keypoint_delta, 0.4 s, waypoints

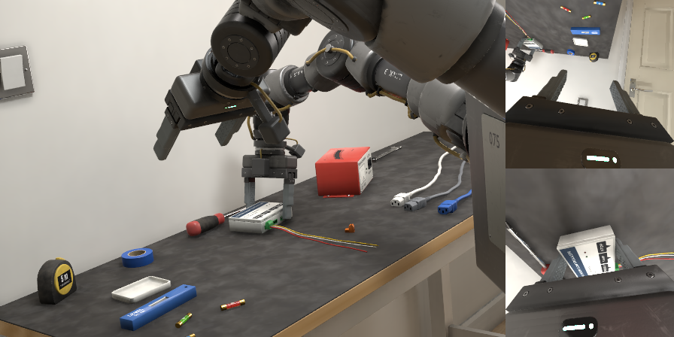R -24 480 1716, -14 96 -22, 84 0 -54, 81. L -98 189 1046, -44 64 63, -82 -1 -57, 80. Camera 1300, -3 22 98, 99 12 0

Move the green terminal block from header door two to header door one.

R500504499507500495491501506 L500500499
